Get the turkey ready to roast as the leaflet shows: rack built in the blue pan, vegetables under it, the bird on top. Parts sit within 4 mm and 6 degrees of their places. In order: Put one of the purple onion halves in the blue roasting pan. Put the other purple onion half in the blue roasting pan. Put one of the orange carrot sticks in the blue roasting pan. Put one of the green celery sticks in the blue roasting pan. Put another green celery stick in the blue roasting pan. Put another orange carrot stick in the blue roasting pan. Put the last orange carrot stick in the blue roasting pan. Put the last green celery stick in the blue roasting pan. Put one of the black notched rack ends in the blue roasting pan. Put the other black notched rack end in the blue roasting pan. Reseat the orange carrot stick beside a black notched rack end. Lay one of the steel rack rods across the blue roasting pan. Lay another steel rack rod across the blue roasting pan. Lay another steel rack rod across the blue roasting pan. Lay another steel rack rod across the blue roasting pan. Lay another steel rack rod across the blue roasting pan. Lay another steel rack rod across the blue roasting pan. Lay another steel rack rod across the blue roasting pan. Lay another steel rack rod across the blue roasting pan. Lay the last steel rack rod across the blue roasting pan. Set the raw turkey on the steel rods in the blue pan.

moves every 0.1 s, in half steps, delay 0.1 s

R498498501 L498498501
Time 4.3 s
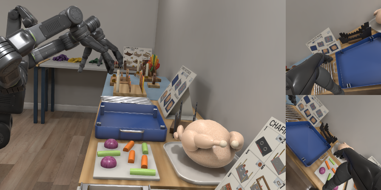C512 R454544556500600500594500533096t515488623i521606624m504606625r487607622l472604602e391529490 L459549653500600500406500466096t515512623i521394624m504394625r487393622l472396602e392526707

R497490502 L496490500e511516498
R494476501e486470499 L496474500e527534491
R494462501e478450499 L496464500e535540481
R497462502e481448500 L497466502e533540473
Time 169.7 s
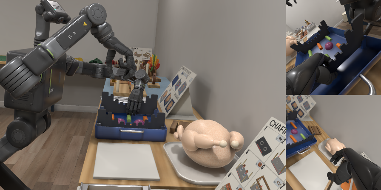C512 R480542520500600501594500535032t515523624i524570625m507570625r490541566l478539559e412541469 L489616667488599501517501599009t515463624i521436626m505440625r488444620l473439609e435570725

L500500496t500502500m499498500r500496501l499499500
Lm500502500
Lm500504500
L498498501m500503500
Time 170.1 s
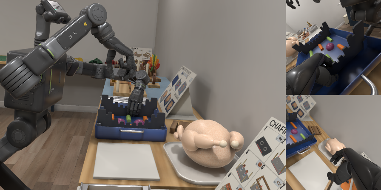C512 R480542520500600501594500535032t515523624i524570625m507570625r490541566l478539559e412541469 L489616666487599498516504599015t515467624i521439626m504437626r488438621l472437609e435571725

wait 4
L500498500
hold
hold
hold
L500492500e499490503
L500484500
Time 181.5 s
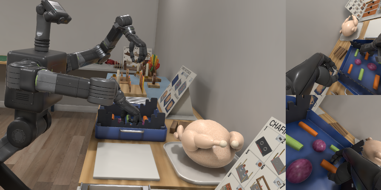C512 R492617607500600501600500507032t515523624i524571625m507570626r490540562l479539556e464559526 L492542664500600500413500550016t515468624i521438626m504438626r488437621l472435609e436542725

R496452498r500500502
R496428498r500500502
R499404498i499500500r500500502l500500501
R499390498e498438504
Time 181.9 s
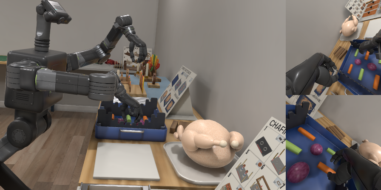C512 R492606607500600501600500507032t515523624i524571625m507570626r490540565l479539558e464554525 L492542664500600500413500550016t515468624i521438626m504438626r488437621l472435609e436542725

R497384499l500501501e495430503
R497392499
R497414499 L498496497
R498444497
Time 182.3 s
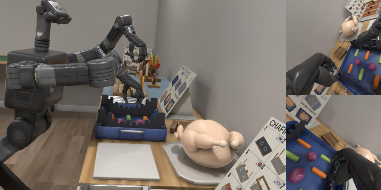C512 R492584607500600501600500507032t515523624i523571625m507570626r490540566l479539559e463541525 L492542664500600500413500550016t515468624i521438626m504438626r488437621l472435609e436543725

R498472497
hold
hold
R496492486499498498500
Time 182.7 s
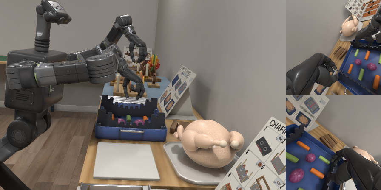C512 R492579607500600501600500507032t515523624i523571625m507570626r490540566l479539560e463538526 L492542664500600500413500550016t515468624i521438626m504438626r488437621l472435609e437542725

R493486469499496498500
R491474442500494500500
R487466421500494500500
R487458405500492500500e460490410
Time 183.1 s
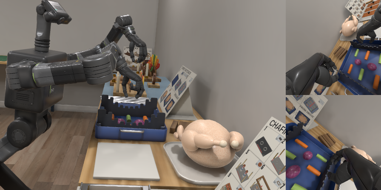C512 R491575599500600500599500510032t515523624i523571625m507570626r490540566l479539560e461538519 L492542664500600500413500550016t515468624i521438626m504438626r488437621l472435609e436542725

R485456402500490500500e451490408
R486454399500490500500e445494409
R484456400498492501500e438500413
R485456397498492501500e436504417
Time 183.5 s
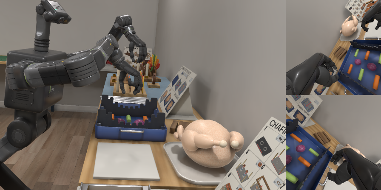C512 R488567579501600500599499517032t515523624i523571625m507570626r490540566l479539560e451536500 L492542664500600500413500550016t515468624i521438626m504438626r488437621l472435609e436542725

R485456397500490500500e430506423
R486456399500490500500
R485454397500490500500
R486454399498490501500
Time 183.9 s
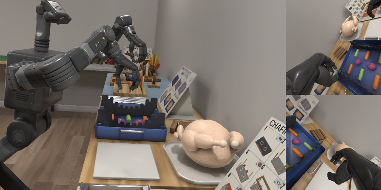C512 R485558558501600500597499523032t515523624i523571625m507571626r490540566l479539560e437537484 L492542664500600500413500550016t515468624i521438626m504438626r488437621l472435609e436543725

R485456397498492501500
R486456399500492500500
R487456401500490500500
R486458403500490500500e445502475
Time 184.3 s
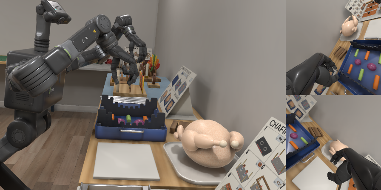C512 R483549537501600500595499530032t515523624i523571625m507570626r490540566l479539560e423540474 L492542664500600500413500550016t515468624i521438626m504438626r488437621l472435609e436543725

R487462412498492501500
R488470435498494501500
R494480459
R498490480
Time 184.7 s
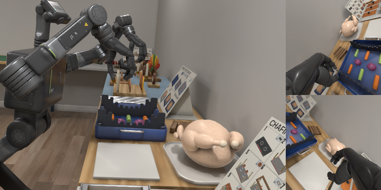C512 R480542521500600500594500535032t515523624i523571625m507570626r490540566l479539560e414541469 L492542664500600500413500550016t515468624i521438626m504438626r488437621l472435609e436543725

R499496494500500500500
hold
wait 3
R501498502
hold
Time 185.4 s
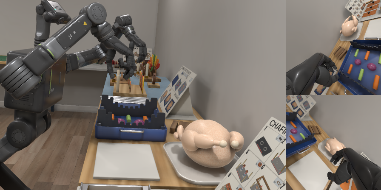C512 R480542520500600500594500535032t515523624i523571625m507570626r490540566l479539560e413541469 L492542664500600500413500550016t515468624i521438626m504438626r488437621l472435609e436543725

hold
R498500501
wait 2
L498498501500498500500
L503502505499494503500
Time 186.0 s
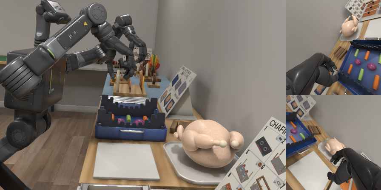C512 R481542520500600500594500535032t515523624i523571625m507570626r490540566l479539560e413541469 L492542664500600500413500550016t515468624i521438626m504438626r488437621l472435609e436543725

L509506511498484508500e497496502
L519510519495472515500e499490498
L524514528493460519500e496482498
L530520538493450523500e496486500
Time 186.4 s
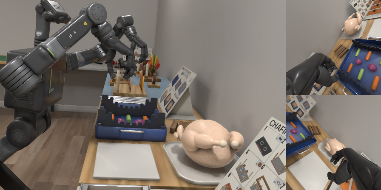C512 R481542520501600500594500535032t515523624i523571625m507570626r490540566l479539560e413541469 L494543666495600498408496540016t515468624i521438626m504438626r488437621l472435609e436541725

L534522549492440526500e496478498
L536526560493430527500e496478498
L536532574493420527500e496480498
L535530584496412524500e492474498
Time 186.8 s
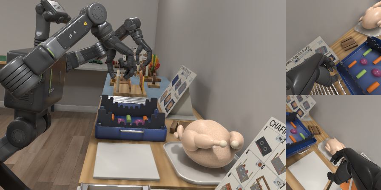C512 R481542520500600500594500535032t515523624i523571625m507570626r490540566l479539560e413541469 L500548675479597487402479501016t515468624i521438626m504438626r488437621l472435609e435538725

L530530596497408523500e490476499
L521526604500408519500e490476499
R498496501 L512524609505406516500e486472499
L505520612507408512500e486474499
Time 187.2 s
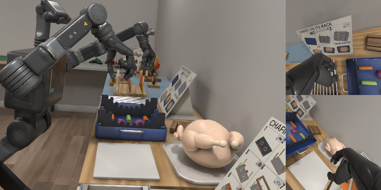C512 R481542520500600500594500535032t515523624i523571625m507570626r490540566l479539560e413541469 L507554693477592469426463444016t515468624i521438626m504438626r488437621l472435609e434533725

L497516607508416509500e490480499
L490510600509424506500e488484500
L486506585509436504500e488484500
L484504570511448503500e491490501
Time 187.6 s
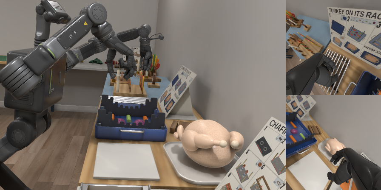C512 R481542520500600500594500535032t515523624i523571625m507570626r490540566l479539560e413541469 L507558715492593463474462411016t515468624i521438626m504438626r488437621l472435609e431529725

L484502552508462502500e494494501
L489500532505476501500e496496500
hold
hold
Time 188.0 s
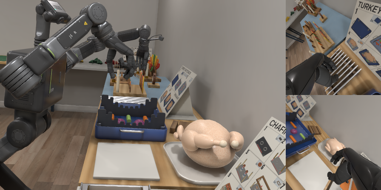C512 R481542520500600500594500535032t515523624i523571625m507570626r490540566l479539560e413541469 L505559727501594467502467406016t515468624i521438626m504438626r488437621l472435609e429527725

hold
B497501502
B488503509
B473507519
